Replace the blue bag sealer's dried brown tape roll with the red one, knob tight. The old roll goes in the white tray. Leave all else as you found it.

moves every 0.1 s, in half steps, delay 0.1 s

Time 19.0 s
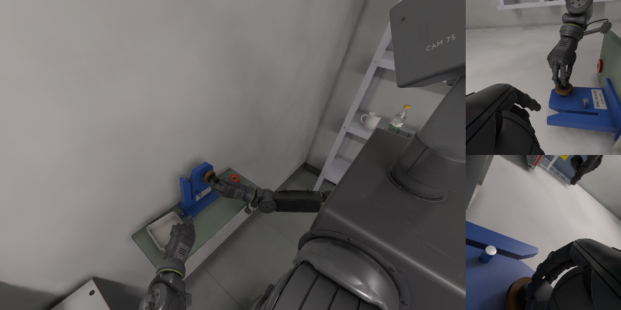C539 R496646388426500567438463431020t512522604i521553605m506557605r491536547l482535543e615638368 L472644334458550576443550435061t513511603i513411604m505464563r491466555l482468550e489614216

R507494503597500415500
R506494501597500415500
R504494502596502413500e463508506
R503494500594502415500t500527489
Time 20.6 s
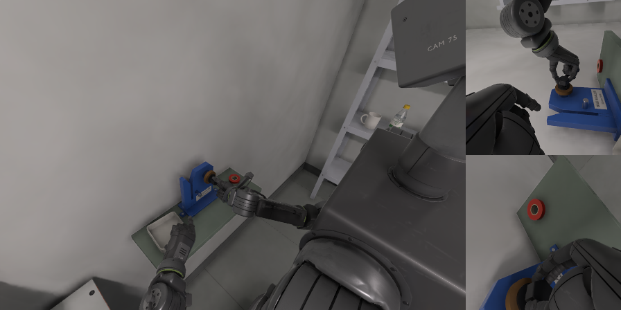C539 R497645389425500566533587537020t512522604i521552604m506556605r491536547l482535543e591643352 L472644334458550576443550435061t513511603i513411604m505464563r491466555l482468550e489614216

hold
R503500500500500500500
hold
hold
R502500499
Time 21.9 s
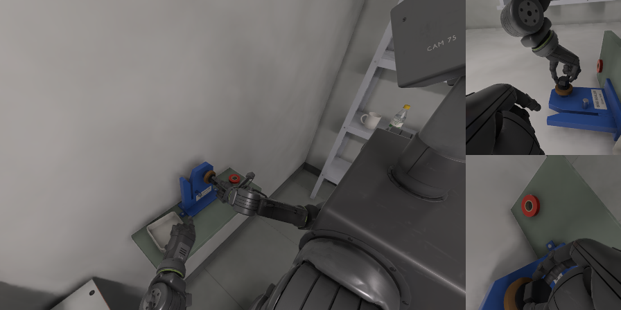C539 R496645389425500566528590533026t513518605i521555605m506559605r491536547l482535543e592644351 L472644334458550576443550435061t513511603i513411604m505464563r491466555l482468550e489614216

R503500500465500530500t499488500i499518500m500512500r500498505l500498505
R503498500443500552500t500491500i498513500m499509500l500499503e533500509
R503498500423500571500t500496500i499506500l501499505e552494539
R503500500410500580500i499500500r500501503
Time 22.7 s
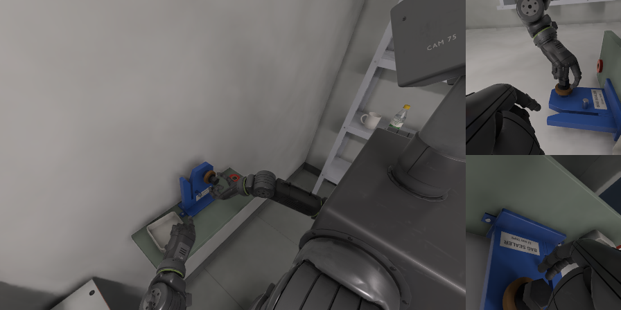C539 R496646389425500567459578453050t512508604i520571605m505571606r491535554l482533549e606643355 L472644334458550576443550435061t513511603i513411604m505464563r491466555l482468550e489614216

R504496499402500590500
R503498500401500589500r500499501
R503500505403502588500
R508504511402502586500
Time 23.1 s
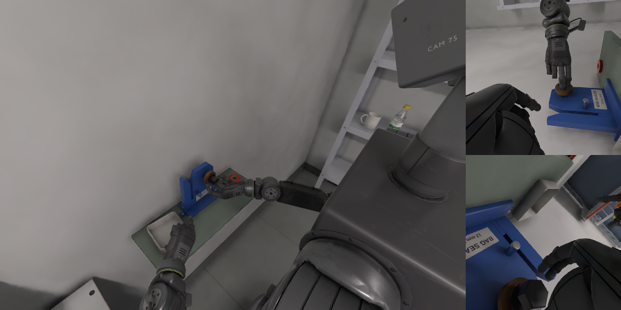C539 R495645387425499566434507425050t512508604i520571605m505571606r491534555l482533550e616639362 L472644334458550576443550435061t513511603i513411604m505464563r491466555l482468550e489614216

R511506512402502586500
R509502506404500587500
R504500499405498588500
R502498496405500588500
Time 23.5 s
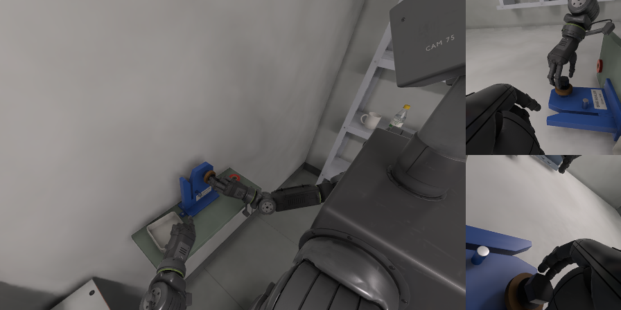C539 R496646389426501567450433445050t512508604i520571605m505571606r491534555l482533550e613634378 L473644334458550576443550435061t513511603i513411604m505464563r491466555l482468550e489614216

R502498496404500589500
R499498496404500589500
R500498497404502589500e432536389
R500498497403502588500
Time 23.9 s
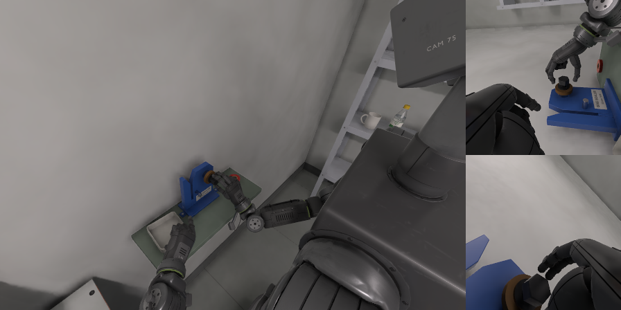C539 R496645389425500566498400498050t512508604i520571605m505571606r491534555l482533550e601640368 L472644334458550576443550435061t513511603i513411604m505464563r491466555l482468550e489614216

R503500498402502586500e443520381
R503500498402502586500
R504500499403502588500
R503500500403502588500e467498452
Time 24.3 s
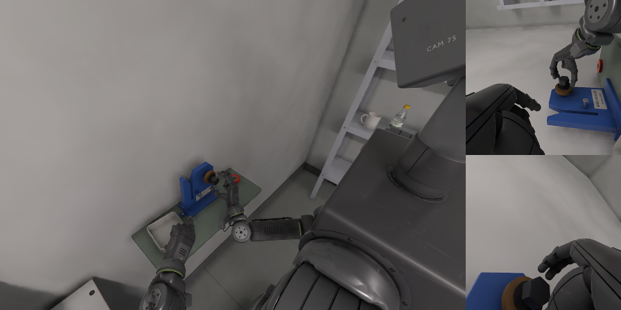C539 R496645389425500566546429553050t512508604i520571605m505571606r491534555l482533550e591644348 L472644334458550576443550435061t513511603i513411604m505464563r491466555l482468550e489614216

R503500500403502588500e477496482
R502500499402500586500e486498500
R502500499402500586500t500502500i500498500m500499500e496500498
R502500499402500586500t501505500i500497500m500498499e504502495
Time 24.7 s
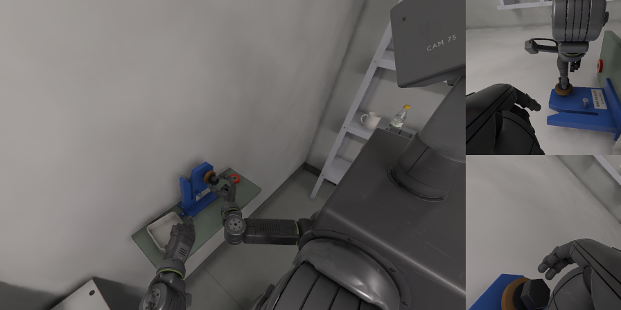C539 R496646389425499566566503575050t512508604i520571605m505571606r491534555l482533550e587644343 L472644334458550576443550435061t513511603i513411604m505464563r491466555l482468550e489614216

R502498499402500586500t500502500i500498500m500499500e511502495
R502500499402500586500t500503500i500499500m500499500e518502490
R502500499403500585500t500508500i500495500m500495500r500500499l500500499e524502493
R502498499418500575500t500503500i500496500m500496500r501500500l501500500
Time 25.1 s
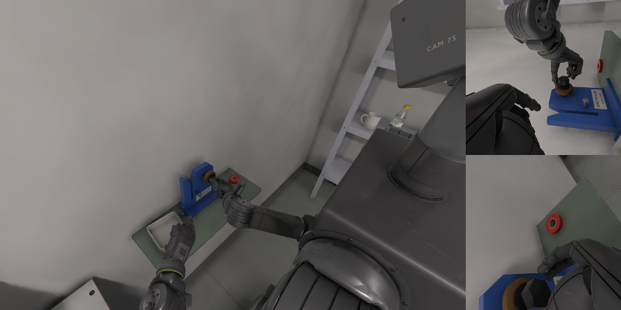C539 R496646389425500566544575550045t513511604i520569605m505569605r491534555l482533550e588644342 L472644334458550576443550435061t513511603i513411604m505464563r491466555l482468550e489614216

R502498499434500559500t500507500i500491500m500492500
R503498500459500536500t500510500i500488500m500488500r500500501
R503498500481500518500i500489500m500488500
Rt500501500i500499500m500499500
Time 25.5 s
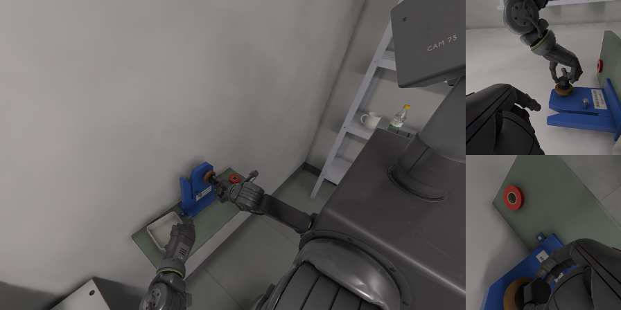C539 R496645389425500567515597517026t512519605i520558605m505559605r492534556l483533550e592644339 L472644334458550576443550435061t513511603i513411604m505464563r491466555l482468550e489614216

Rt501506498i500500499m500499498r500500498l500500499
Rt502514496i499496498m500496497l500500498
Rt502517495i499494498m500493497r500500497
R504500499512498486500t502518495i499491498m500491497l501500498
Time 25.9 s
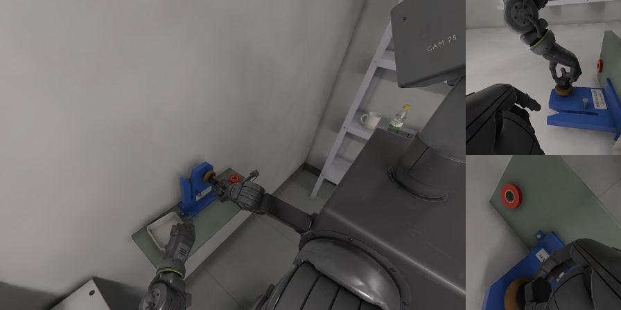C539 R496645389425500567514598516025t512521604i520558605m505559605r492534554l482533549e592644339 L472644334458550576443550435061t513511603i513411604m505464563r491466555l482468550e489614216

R504502499531500471500m500490497r500500498l501500498
R504502499557500448500r500500498
R503500500578500431500t501519495m500493498r500500498l500500498
R503500500594500417500t500519494r500500498l500500498e476498514
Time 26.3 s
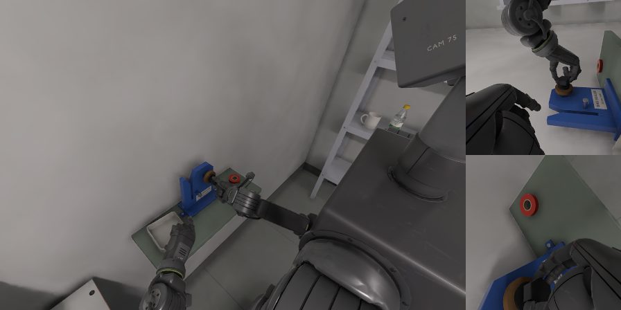C539 R496646389425500566533587537023t514521604i520556605m505556604r492533552l483533547e591644340 L472644334458550576443550435061t513511603i513411604m505464563r491466555l482468550e489614216

R503500500599500411500
R504500499599500411500r500500498l500500498e483498504
R506500501599500411500e493498500
R504500499601500410500e498500494
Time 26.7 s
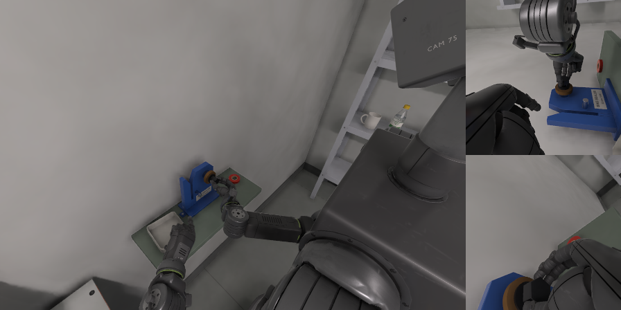C539 R496645389425500566564525573023t514521604i520556605m506556605r492533550l482533545e587644343 L472644334458550576443550435061t513511603i513411604m505464563r491466555l482468550e489614216

R504500499601500410500t498519494r500501499l500501499e507502495
R504500499601500410500e513502498
R504502499601500410500
R504502499601500410500
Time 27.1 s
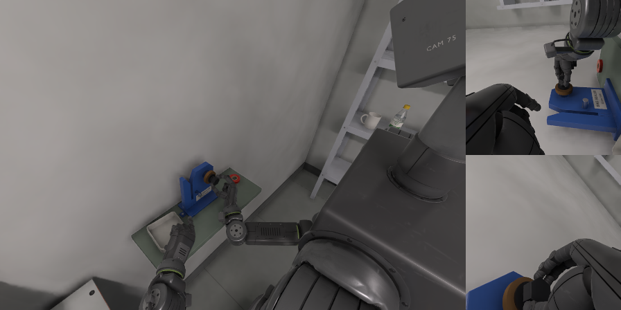C539 R496645389425501566555446563023t514521604i520557605m506557605r492534548l482534544e588644342 L472644334458550576443550435061t513511603i513411604m505464563r491466555l482468550e489614216

R504502502601500410500r500501499l500501499
R504502502602500412500
R506502501602500412500
R506502501601500410500
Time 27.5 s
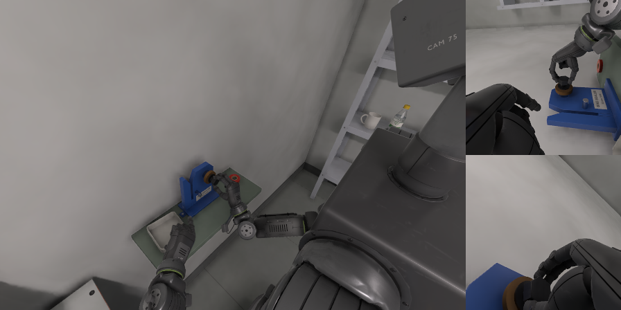C539 R496645388425500567511401513023t514521604i520557605m506557605r492535548l482535543e595644352 L472644334458550576443550435061t513511603i513411604m505464563r491466555l482468550e489614216

R506500501599500411500t498518495m499492497r499501499
R506500501601498410500
R506500501601498410500
R506500501601498410500
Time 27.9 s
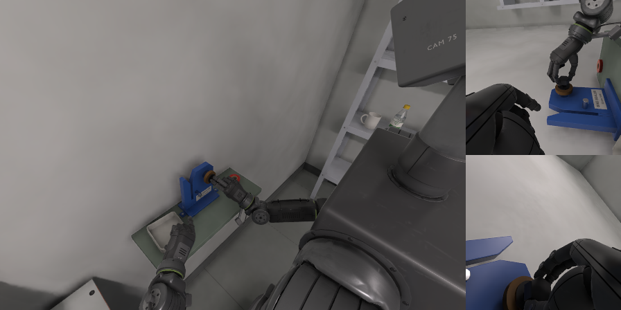C539 R496645388425501567454427449023t513522604i520558605m505558605r491536547l482535543e611639366 L472644334458550576443550435061t513511603i513411604m505464563r491466555l482468550e489614216

R506500501601500410500
R506498501602498412500
R506498501601498410500
R506498501601500410500e493504497
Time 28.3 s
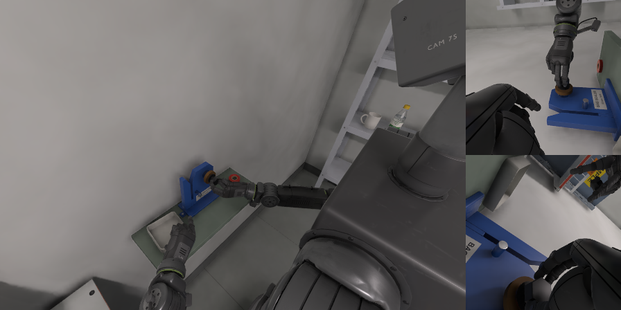C539 R496646388425500566434491425023t513522604i520558605m505558605r491536547l482535543e617637368 L473644334458550576443550435061t513511603i513411604m505464563r491466555l482468550e489614216

R506498501599500411500
R504498499599500411500e454510508
R504498502599500411500
R503498500599502411500e423512502
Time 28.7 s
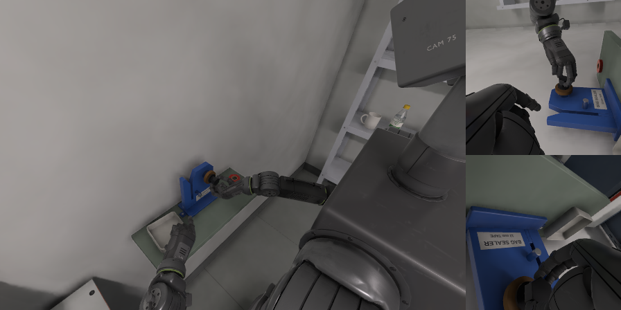C539 R496646389425499566451567445023t512522604i520557605m505558605r491536547l482535543e614637370 L473644334458550576443550435061t513511603i513411604m505464563r491466555l482468550e489614216

R503500500599502411500
R503498500597502412500e412514479
R502498499597502412500e420526427
R503500498583502423500e438532387
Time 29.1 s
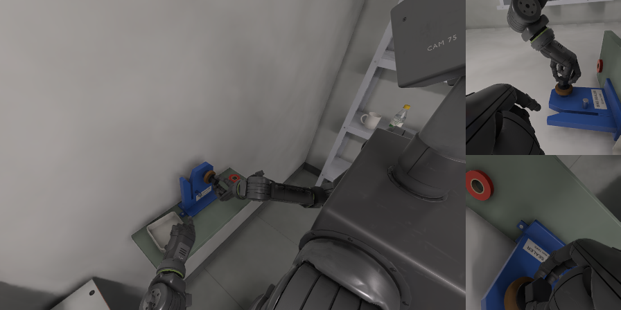C539 R497645389425499566498600500023t511522604i520557605m505558605r491536547l482535543e600639370 L472644334458550576443550435061t513511603i513411604m505464563r491466555l482468550e489614216

R503500498566502437500e456524389
R503502498541502461500e476512427
R503502498521500481500
hold
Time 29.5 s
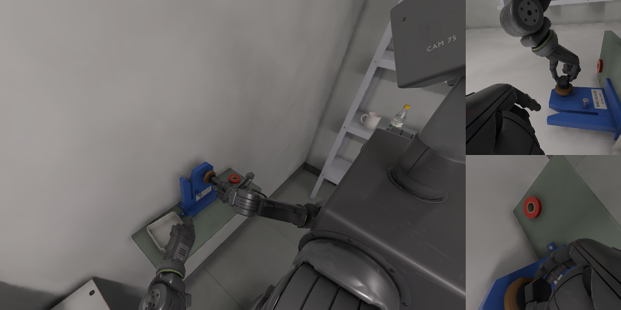C539 R497645389425500566532588536023t511521604i520557605m505558605r491536547l482535543e591643353 L472644334458550576443550435061t513511603i513411604m505464563r491466555l482468550e489614216

hold
hold
R502502499497500502500t501516495i500493498m500493498
R503502500495500506500t500507498i500497499m500497499
R503502500491500509500t500499500i500501500m500501500
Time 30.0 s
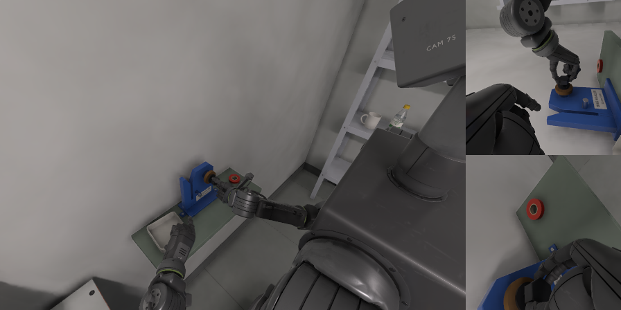C539 R496645389425500566533587537023t512521604i520557605m505558605r491536547l482535543e591643352 L472644334458550576443550435061t513511603i513411604m505464563r491466555l482468550e489614216

R503502500488500511500t500499500
R502500499476500522500t500499500i500503500m500502500
R502500499461500535500t500499500i500503500m500503500
R503500500437500556500t500496500i500505500m500505500e536502502
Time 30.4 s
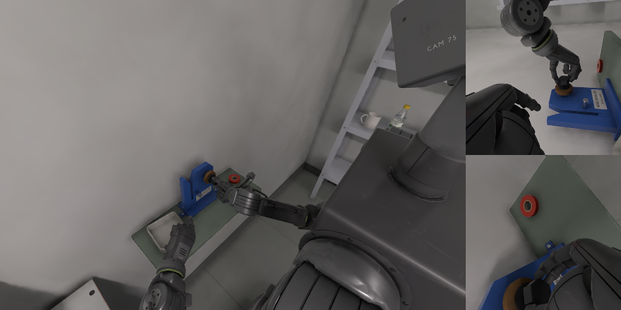C539 R496646389425500566527592530028t511518604i520558605m505559605r491536547l482535543e592644351 L472644334458550576443550435061t513511603i513411604m505464563r491466555l482468550e489614216

R504498502418500575500t501490500i500510500m500510500r500498502l501498502e555496537
R506498501406500585500t502488499i500510500m500509500r500498505l500498504
R503498500399500590500r500499504l500499503
R503498498398500591500t501497500r500500503l500500505
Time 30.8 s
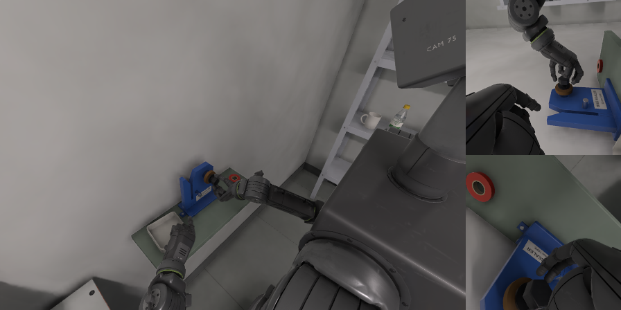C539 R496646389425500566487598486045t512510604i520567605m505568605r491534549l482533544e600643355 L472644334458550576443550435061t513511603i513411604m505464563r491466555l482468550e489614216

R502496499398498591500r500501503
R503496498401498592500
R503496500401500592500t500502500r500500503
R504496502398500591500l501500501
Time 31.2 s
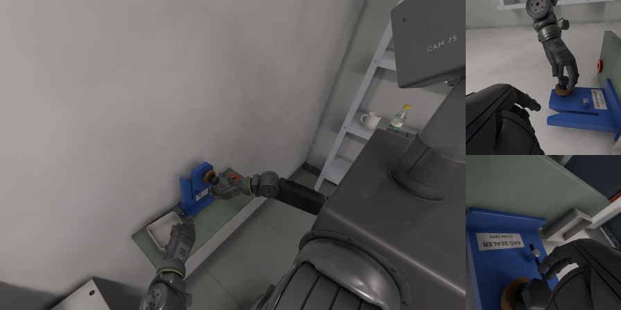C539 R496646388425500566444552436051t513507604i520570605m505570605r491535553l482533549e613641358 L472644334458550576443550435061t513511603i513411604m505464563r491466555l482468550e489614216

R505498507398502591500t500501500
R510504510398502588500
R510506510401502589500
R507502503402500590500
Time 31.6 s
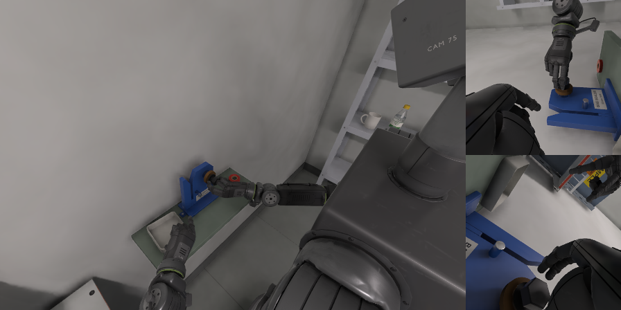C539 R496645388426500567436470429050t513508604i520570605m505570605r491534555l482533550e617634375 L473644334458550576443550435061t513511603i513411604m505464563r491466555l482468550e489614216

R503500498402498590500
R502498496401498592500e426534447
R502498496401500592500
R500498497401502592500e428538397
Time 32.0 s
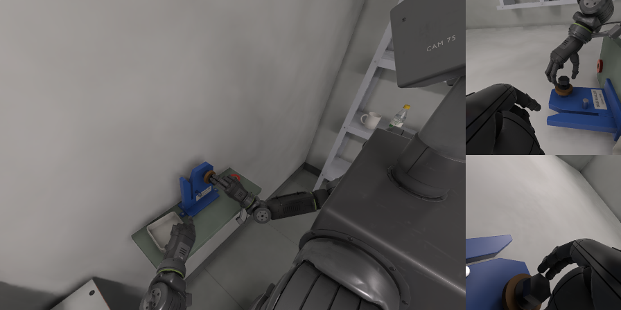C539 R497646389425501566471410468050t513508604i520570605m505570605r491534555l482533550e606638373 L473644334458550576443550435061t513511603i513411604m505464563r491466555l482468550e489614216

R500500497399502590500e432534382
R502502496399502590500
R502500496399502590500e442514386
R502500499399502590500
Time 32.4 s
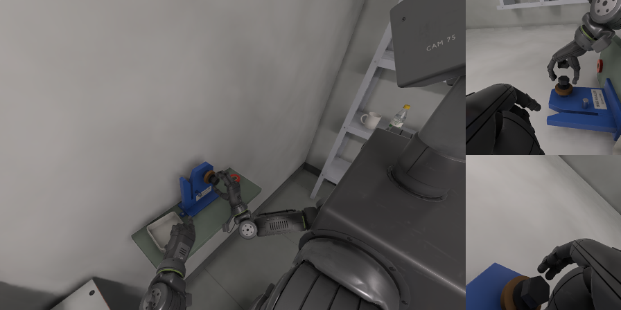C539 R497645389425500566525408529050t513508604i520570605m505570605r491534555l482533550e595643355 L472644334458550576443550435061t513511603i513411604m505464563r491466555l482468550e489614216

R503500500399502590500e462500436
R503500500399502590500e474496477
R502500499399500590500t500501500i500499500e485498496
R502500499398500588500m500499500e493500497
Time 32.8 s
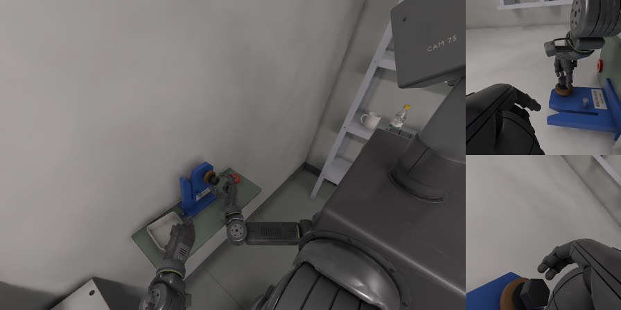C539 R497645389425499566562466570050t513508604i520570605m505570605r491534555l482533550e588644343 L472644334458550576443550435061t513511603i513411604m505464563r491466555l482468550e489614216

R502500499398500588500t500503500i500497500m500497500e501500494
R502500499400500587500t500505500m500498500e508500494
R500500497403500585500t500502500m500498500e515502487
R502498499418500575500t500506500i500493500m500494500e519502492
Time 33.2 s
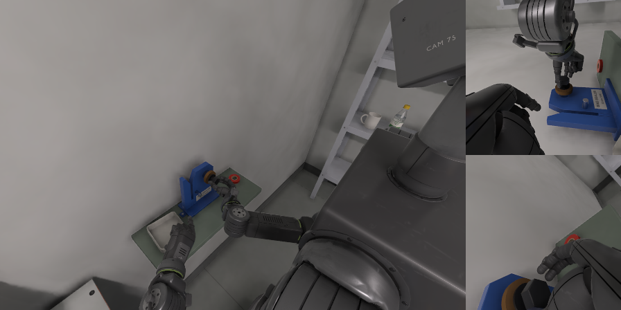C539 R497646389425500566558547566045t513510604i520568605m505568605r491534555l482533550e588644342 L472644334458550576443550435061t513511603i513411604m505464563r491466555l482468550e489614216

R502496499437500556500t500511500i500488500m500488500e518502497
R503498500462500534500t500511500m500488500
Rt500511500i500490500m500489500
R503500500t500498500i500496500m500498500
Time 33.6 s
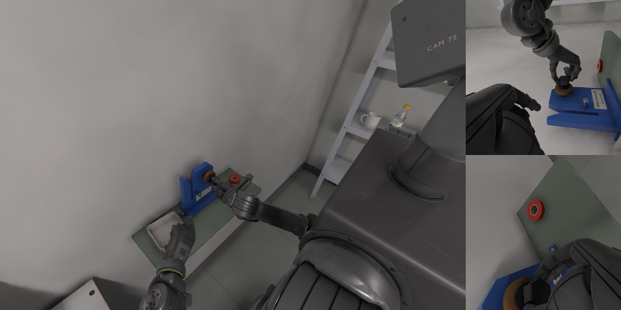C539 R497645389425500566532587536027t513519605i520558605m505559605r491534555l482533550e591644341 L472644334458550576443550435061t513511603i513411604m505464563r491466555l482468550e489614216

Rt501504499i500499500m500498499
Rt502512496i499497498m500495497r500500498l500500498
R502498499503500498500t502520494i499494498m500492496
R503498500517500486500t502520494i499493497m500491496r500500498
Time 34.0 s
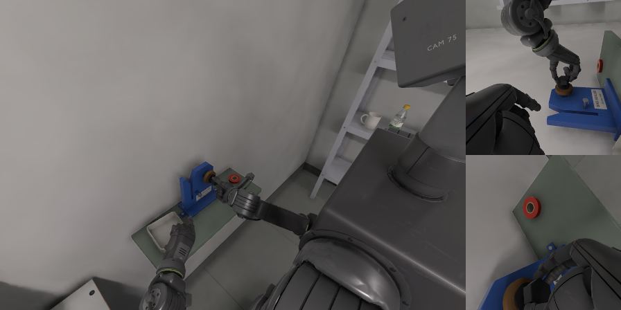C539 R497645389425500566531589535025t513520604i520556605m505557605r491534554l482533549e591644341 L472644334458550576443550435061t513511603i513411604m505464563r491466555l482468550e489614216

R503500500536500468500i499491498m500490497r500500498l501500498
R503500500561500445500r500500498e483498504
R504500499582500425500r500500498l501500498
R503500500594500415500i499492498m499492497r500500498l500500498e483498504
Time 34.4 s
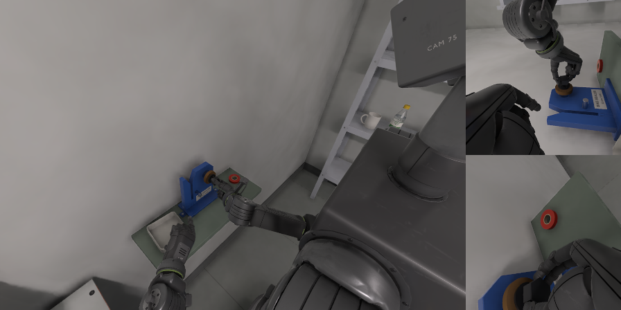C539 R496646389425500566549567555023t514520604i520556605m506556605r492534552l483533547e589644342 L472644334458550576443550435061t513511603i513411604m505464563r491466555l482468550e489614216

R503498500599500411500e490500502
R503500500601500410500t499519495r500500498l500500498e496500498
R503500500601500410500e504500499
R503500500601500410500e513502494
